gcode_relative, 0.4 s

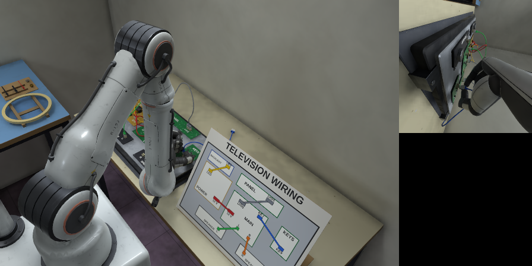R 541 229 63, 89 6 -46, -3 100 8, 2, tips 24 49 154, 26 81 157, 9 64 90, -14 61 80, -31 59 73. Base. Camera 9 -507 967, 47 58 -67, 78 -63 0

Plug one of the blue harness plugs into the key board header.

G91 G1 X-0.3 Y0.0 Z-1.6 A0.0 B0.0 C0.0 S0.0
M100 (thumb) 0.2 -0.6 0.5
M100 (index) -0.1 0.7 0.6
M100 (ring) -0.9 0.4 -1.0
M100 (little) -0.3 0.5 -1.0
